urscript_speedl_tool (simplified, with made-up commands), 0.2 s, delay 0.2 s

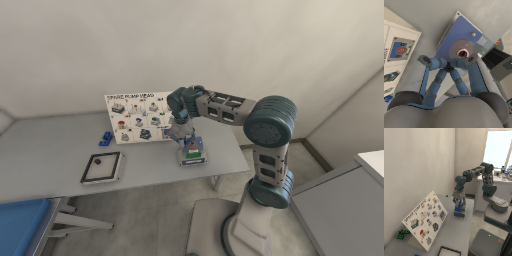R -43 538 380, 0 100 1, -6 1 -100, 18, tips 0 -17 157, 20 0 157, 0 20 157, -18 0 157. Base. Head 12 49. Camera 1541, 0 75 66, 100 0 0

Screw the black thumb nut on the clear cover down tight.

speedl(in_tool([0.003, 0.003, 0.001, 0.00, 0.02, 2.09]), a=5)
rq_move(250)
set_thumb([0.000, 0.000, 0.000])
set_index([0.000, 0.000, 0.000])
set_middle([0.000, 0.000, 0.000])
set_ring([0.000, 0.000, 0.000])
set_base([0.000, 0.000, 0.00])
set_head([0.00, 0.00])
